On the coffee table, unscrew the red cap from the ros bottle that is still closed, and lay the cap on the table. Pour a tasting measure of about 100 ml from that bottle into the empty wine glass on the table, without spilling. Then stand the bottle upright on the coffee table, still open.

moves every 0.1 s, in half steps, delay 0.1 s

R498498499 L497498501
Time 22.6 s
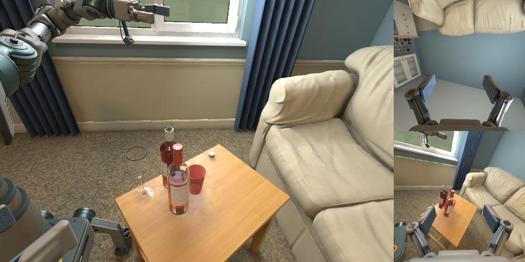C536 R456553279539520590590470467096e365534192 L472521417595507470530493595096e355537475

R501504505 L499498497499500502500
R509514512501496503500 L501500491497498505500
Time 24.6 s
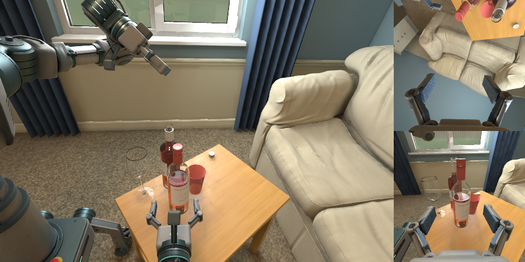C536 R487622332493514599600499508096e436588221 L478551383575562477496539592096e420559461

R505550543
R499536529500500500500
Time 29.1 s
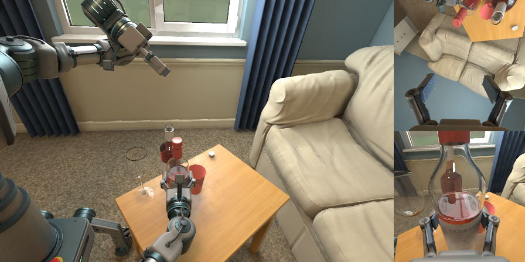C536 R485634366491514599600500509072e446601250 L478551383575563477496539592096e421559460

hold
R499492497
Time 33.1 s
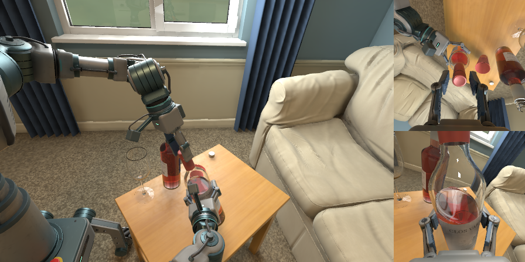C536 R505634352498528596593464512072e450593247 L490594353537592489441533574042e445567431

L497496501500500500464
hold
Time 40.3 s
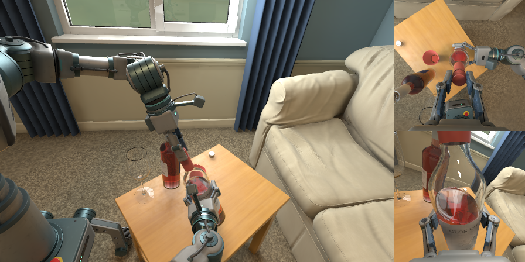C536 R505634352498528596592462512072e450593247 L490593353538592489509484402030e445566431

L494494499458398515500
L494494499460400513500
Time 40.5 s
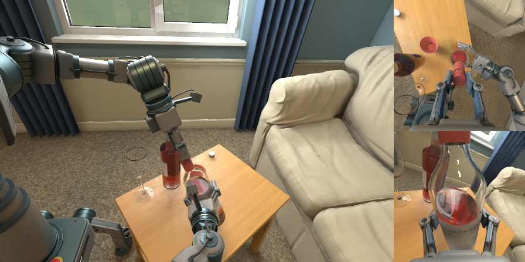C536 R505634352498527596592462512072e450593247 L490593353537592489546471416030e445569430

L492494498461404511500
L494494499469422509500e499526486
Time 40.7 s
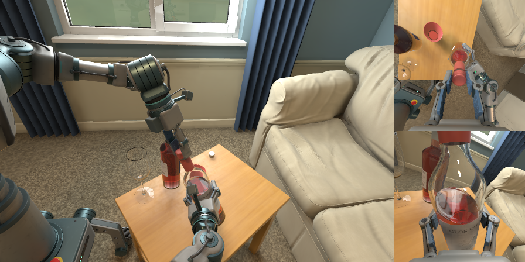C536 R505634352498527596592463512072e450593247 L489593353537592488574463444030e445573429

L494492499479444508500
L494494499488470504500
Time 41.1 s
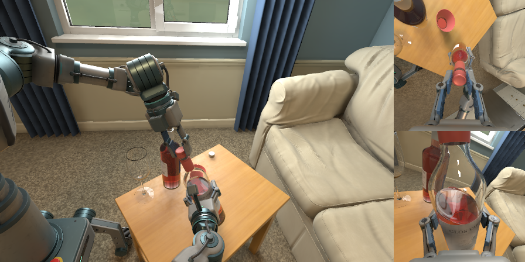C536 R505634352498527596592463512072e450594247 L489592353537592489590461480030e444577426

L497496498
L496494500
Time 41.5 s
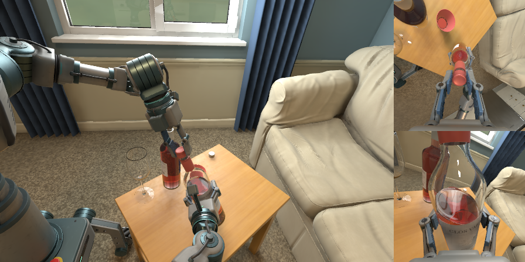C536 R505634352498527596592463512072e450593247 L489592353537592488590461480030e444577427

L498476520502504501500e498462527
L511492537502506504500e489476533
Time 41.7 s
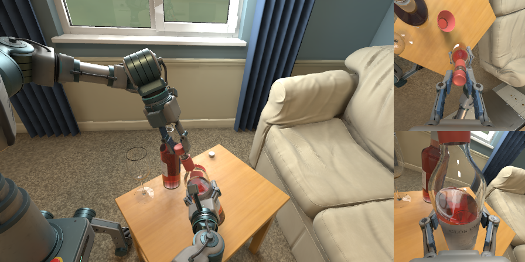C536 R505634352498527596593464512072e450593247 L488589354537592489590461479030e445575427

R495492501499504495500 L528526547501508505500e480504533
R493490503499506490500 L543554552502508504500e477520530
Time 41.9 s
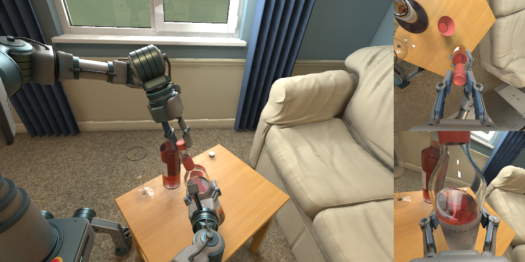C536 R505633352499528596592464512072e450593247 L490590359535593488590463476030e444571431

R488482504501508482500 L551568554505506503500
R484474507503514476500 L553572555505508503500
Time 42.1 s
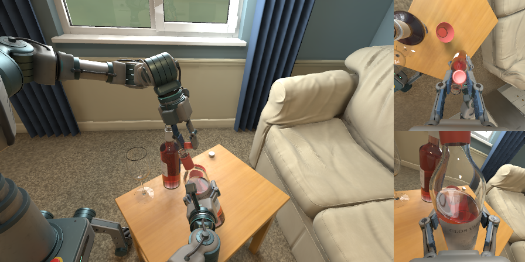C536 R505633353503528596591460509072e450593246 L496597364533594488590465473030e441573435

R484478504501518475500 L551568552502508504500
R481478508502518473500 L551568552502508504500
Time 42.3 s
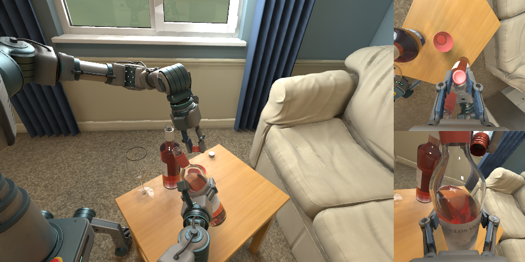C536 R503632353512527596588452503072e448594243 L502605370530595489590468470030e439576437

R481478508503518472500 L551568552505508503500
R482478506501520471500 L550568553505508503500
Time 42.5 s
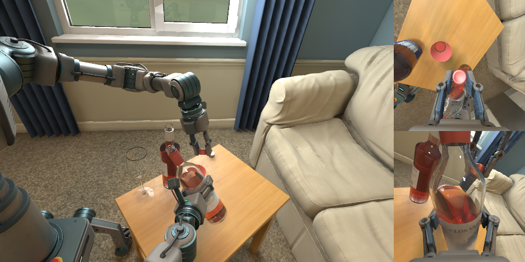C536 R501630354522525595582443496072e446595240 L508613376528595489590470467030e437578438

R484478507501520471500 L548568552504510505500
R481478508501518471500 L544568555504510505500
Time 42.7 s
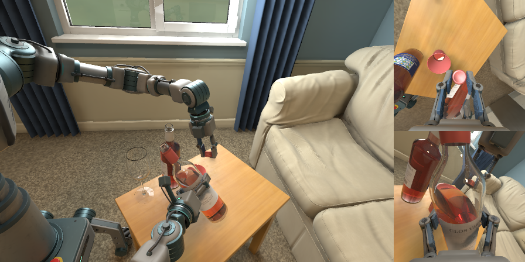C536 R500628355532521592575434489072e444596238 L513621382525596489589473464030e437579437

R481478508501518471500 L525568564506514506500
R483476509500518472500 L503564569508518510500
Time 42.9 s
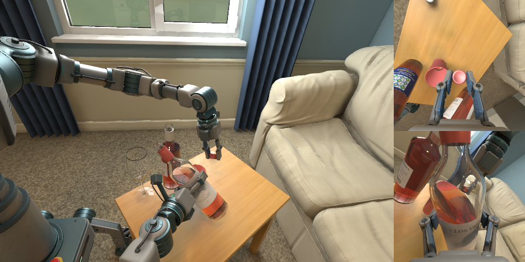C536 R498627356540517590566427484072e442598237 L518629388522597490588476460030e437581436

R483472509499516471500e488520509 L484560577511522513500
R484470507495512469500e490514508 L471554579510524515500
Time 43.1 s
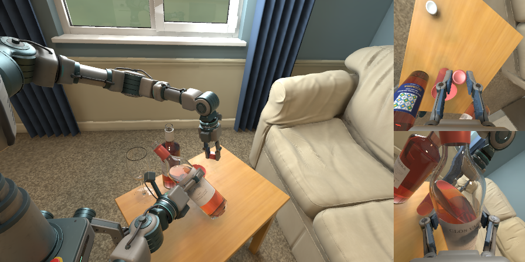C536 R497625357548512587557420480072e441599237 L518636396517598491586481452030e436582436

R485468505492506467500e504498505 L464554579511524516500
R487464506487500467500 L464554576511524516500
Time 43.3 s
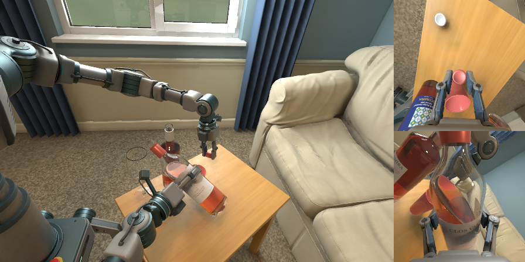C536 R495622357553508584546414479072e440600238 L515642405510599494582488444030e435583438

R488466504486500468500 L471556564509520512500
R491468504488500474500 L478554545507514509500
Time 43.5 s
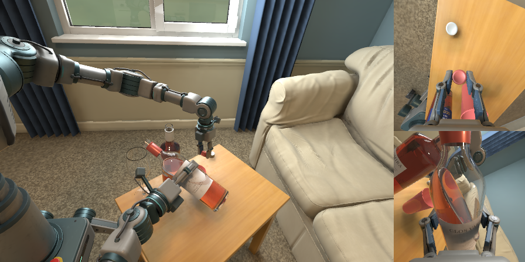C536 R494619358554506584536408484072e441598238 L511649413504600497577495437030e433584440

R492474502491498480500 L483558527506510506500
R496480500493498484500 L493556512
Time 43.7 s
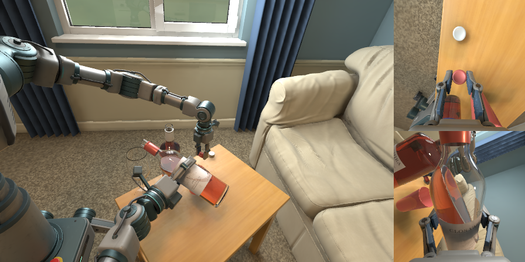C536 R493617358555504584527405487072e443596237 L509656418500600499574499433030e432585439

L496546502
L496532500
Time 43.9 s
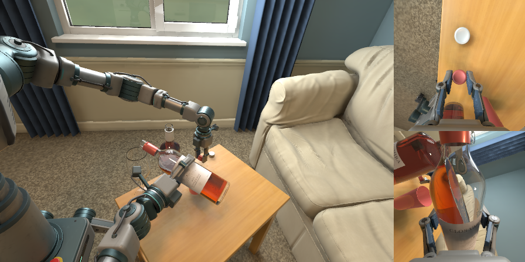C536 R493616358554504584523403489072e444595237 L509663419500600500573500432030e432588437

L497512498
L497500498500500500500
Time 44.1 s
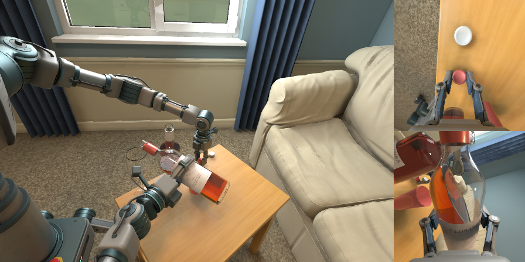C536 R493616358554504584523403489072e444595237 L509666419500600500574500432030e432589436

hold
R497492498498500496500
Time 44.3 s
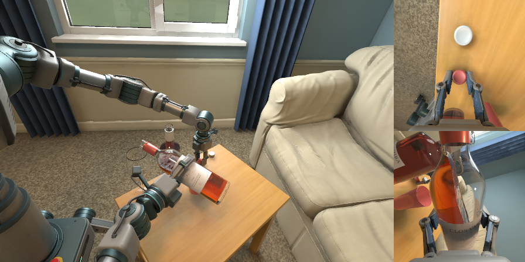C536 R493616358554504584523403489072e444595237 L509666419500600500573500432030e432590435

L498494499
hold
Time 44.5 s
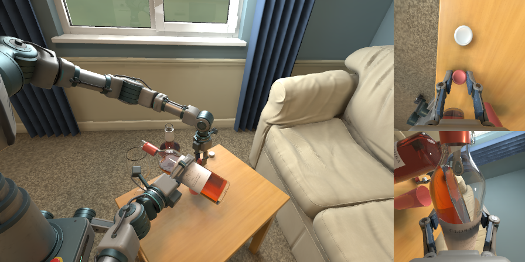C536 R493616358554504584523403490072e444595237 L509666419500600500573500432030e432590435

hold
hold
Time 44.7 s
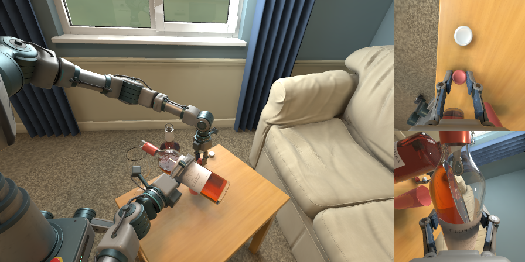C536 R493616358554504584523403490072e444595237 L509666419500600500573500432030e433590435

hold
hold
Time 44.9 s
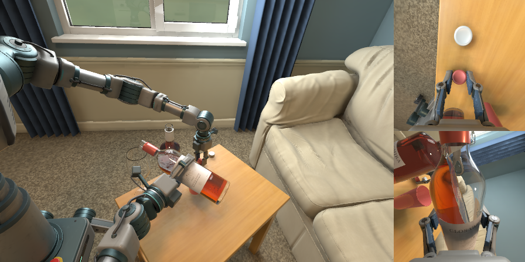C536 R493616358554504584523403490072e444595237 L509666419500600500574500432030e433590435

hold
hold
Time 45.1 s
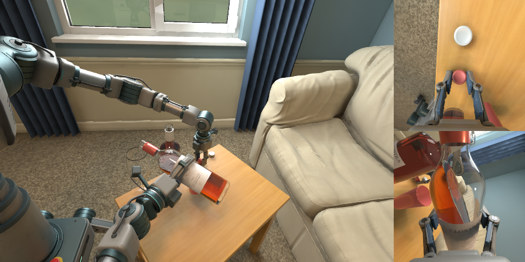C536 R493616358554504584523403490072e444595237 L509666419500600500573500432030e433590435

L497496498
L498498499
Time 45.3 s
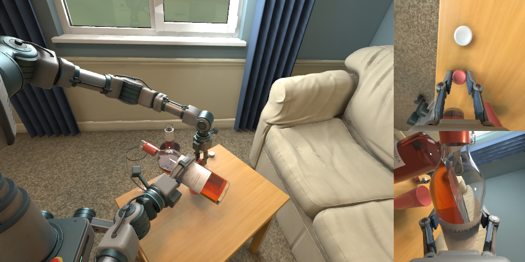C536 R493616358554504584523403490072e444595237 L509666419500600500573500432030e433590435

L498500499
L497500498
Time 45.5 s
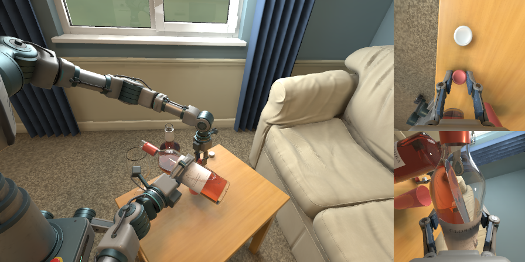C536 R493616358554504584523403490072e444595237 L509666419500600500573500432030e433590435

L498496499
hold
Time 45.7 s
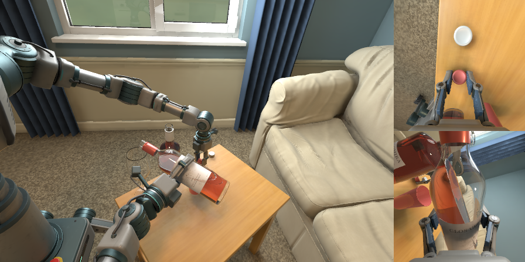C536 R493616358554504584523403490072e444595237 L509666419500600500574500432030e433590435

hold
L497496498
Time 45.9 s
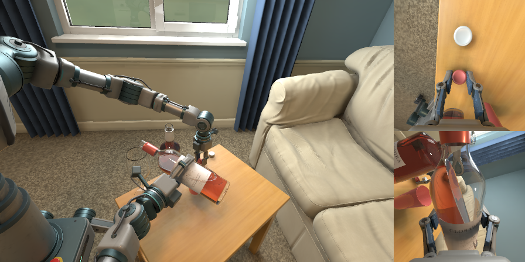C536 R493616358554504584523403490072e444595237 L509666419500600500573500432030e433590435

hold
hold
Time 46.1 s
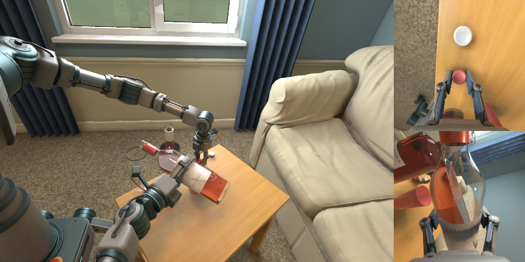C536 R493616358554504584523403490072e444595237 L509666419500600500574500432030e433590435

L497496498500500500522
hold
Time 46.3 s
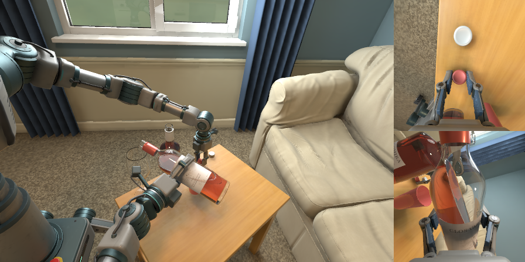C536 R493616358554504584523403490072e444595237 L509666419500600500574500432030e433590435

hold
L497494501
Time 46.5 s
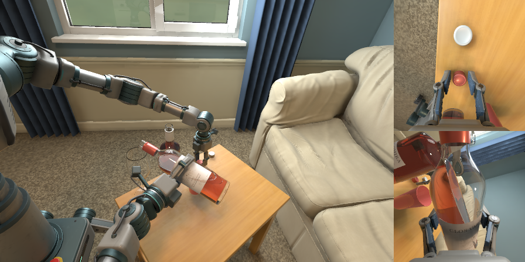C536 R493616358554504584523403490072e444595237 L509667418500600500574500432046e433590435

hold
L497486501
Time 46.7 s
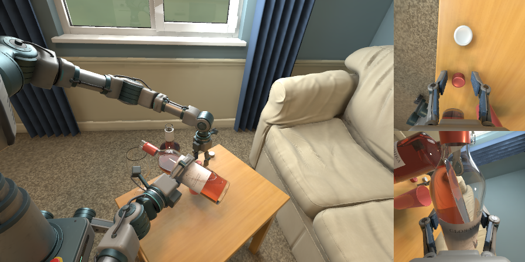C536 R493616358554504584523403490072e444595237 L509667419500600500574500432052e433590435

L497472501
L494454506501500498500
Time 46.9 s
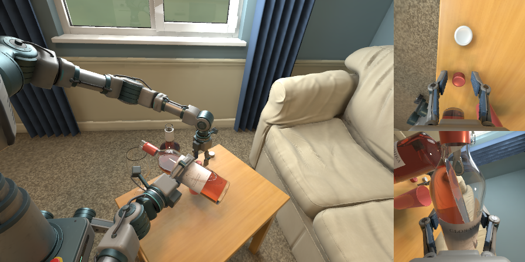C536 R493616358554504584523403490072e444595237 L509665419500600500573500432052e433590435

L493436512500500496500
L490422524502500489500
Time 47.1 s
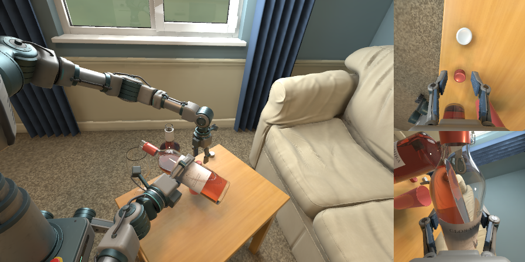C536 R493616358554504584523403490072e444595237 L508660420501600500573500432052e432588438

L485418540504500481500
L481418551506500475500
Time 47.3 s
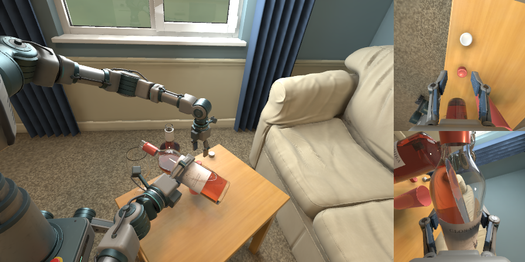C536 R493616358554504584523403490072e444595237 L507652423506600501573496432052e429586443

L480418556505500473500
L480424553504500474500e446466559
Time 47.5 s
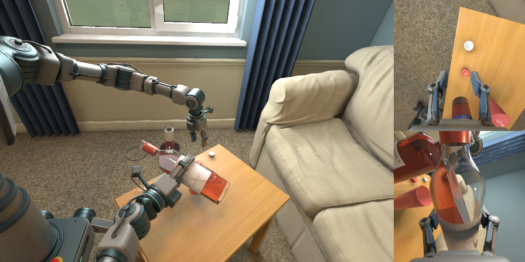C536 R493616358554504584523403490072e444595237 L505643429516599503573491432052e422583452

L480432549504500477500e451466547
L485446537504500481500
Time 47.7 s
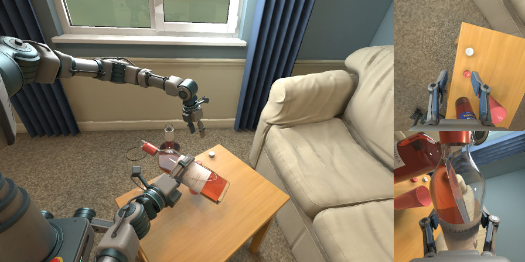C536 R493616358554504584523403490072e444595237 L503635435525597505571485432052e415579459

L489460526503500488500
L494478513501500494500
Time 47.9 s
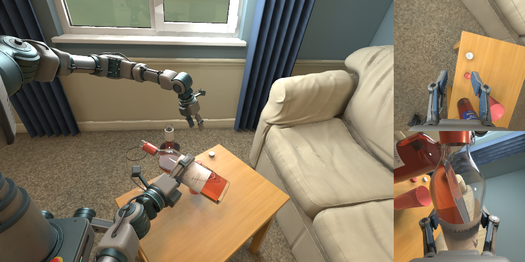C536 R493615358554504584523403490072e444595237 L502630438532595506570481431052e410575463

L498488503
hold
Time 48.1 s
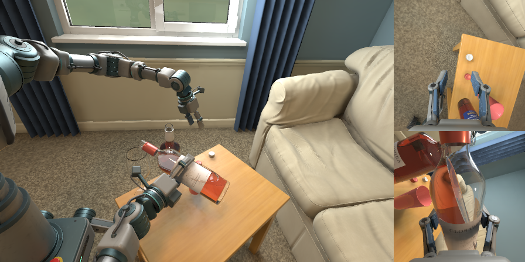C536 R493616358554504584523403490072e444595237 L501629440533594506570480431052e408574464

hold
hold
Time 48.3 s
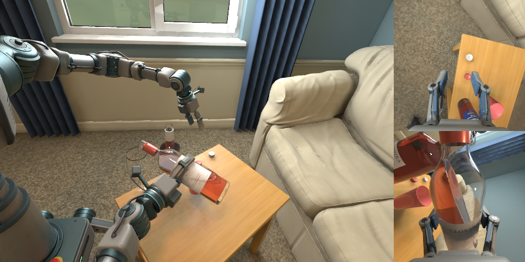C536 R493616358554504584523403490072e444595237 L501629440533594507570480431052e408574464

hold
hold
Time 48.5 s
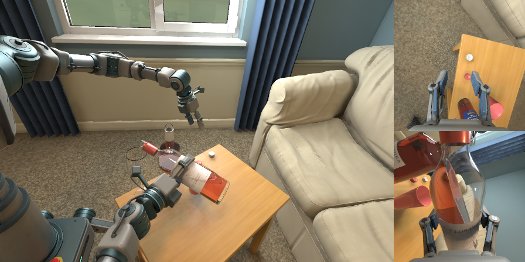C536 R493616358554504584523403490072e444595237 L501629440533594507570480431052e408574464

L499496497
hold
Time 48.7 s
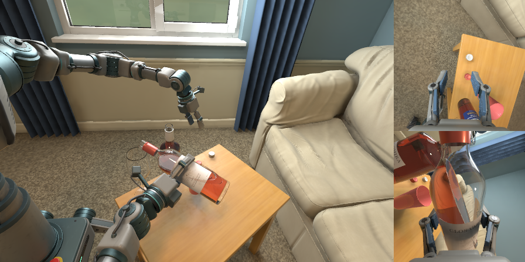C536 R493616358554504584523403490072e444595237 L501629440533594507570480431052e408574464

hold
hold
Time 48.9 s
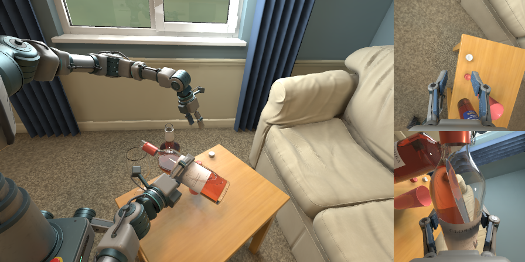C536 R493616358554504584523403490072e444595237 L502629440533594507570480431052e408574464

R495494497497500493500
R493496496496500491500
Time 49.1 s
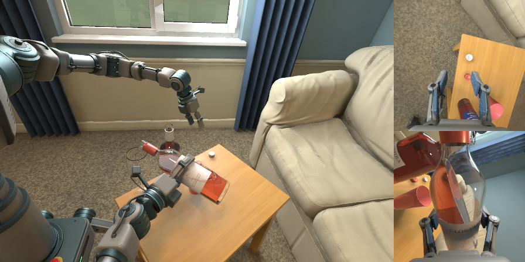C536 R493616358554504584522403490072e444595237 L502629440533594507570480431052e408574464

R491496495494498487500
R491496495493498484500
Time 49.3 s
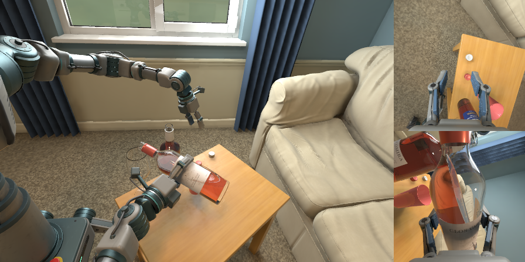C536 R492616358554503584519402492072e443595237 L502629440533594507570480431052e408574464

R493490496495500485500
R497486498496500488500
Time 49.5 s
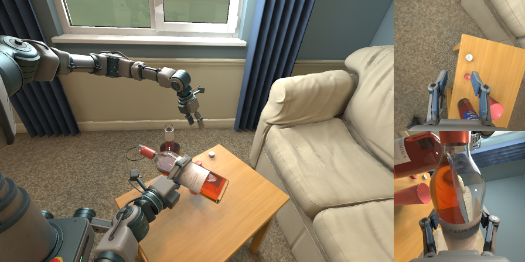C536 R491616358554502584514401494072e443595236 L502629440533594507570480431052e408574464

R498480499495500490500
R498478499495500490500
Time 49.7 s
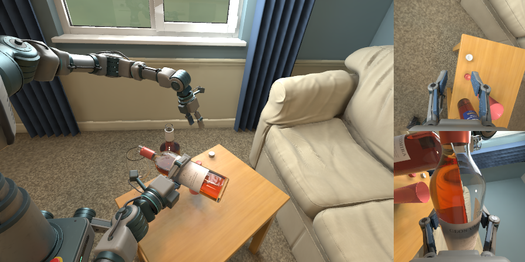C536 R491615358554502584510401495072e443595236 L502629440533594507570480431052e408574464

R499478497495500490500
R499482497496500491500
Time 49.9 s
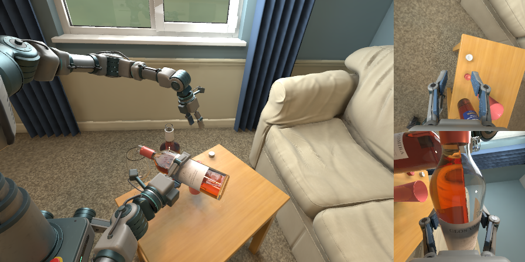C536 R491614358554501584507400497072e444593236 L502629440533594507570480431052e408574464

hold
hold
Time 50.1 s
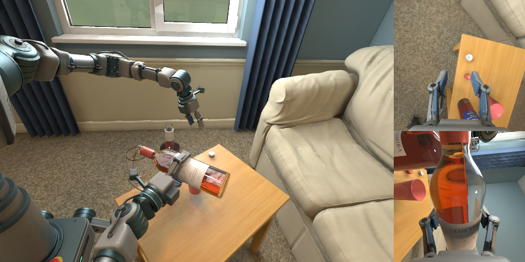C536 R492612358554501584504400498072e445592236 L502629440533594507570480431052e408574464

hold
hold
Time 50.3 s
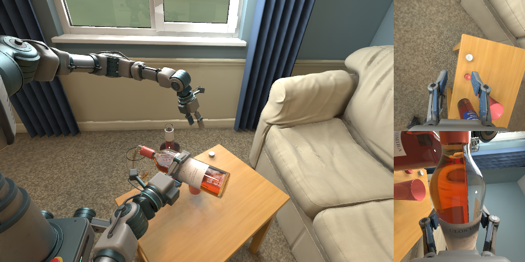C536 R492612358554501584504400498072e445592236 L502629440533594507570480431052e408574464

hold
hold
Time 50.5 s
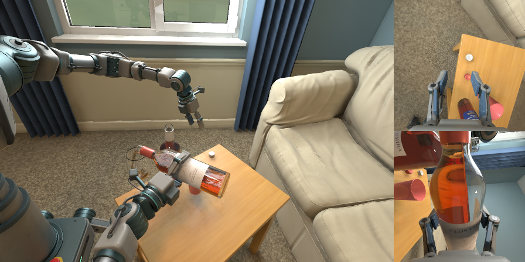C536 R492612358554501584504400498072e445592236 L502629440533594507570480431052e408574464

hold
hold
